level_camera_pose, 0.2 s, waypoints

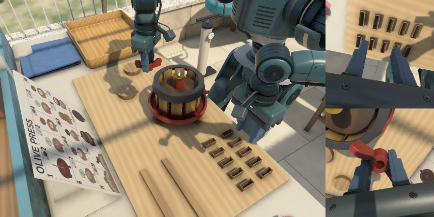R -53 451 640, -1 100 -1, -40 -1 -92, 27. L 209 470 374, 1 100 0, -50 1 86, 36. Base. Camera 694, -1 71 70, 100 1 0
R487613410499600499460499408027 L552618343501600500450501586036 B500500500

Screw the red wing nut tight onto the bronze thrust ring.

R497608410500600499461499408000 B499500500
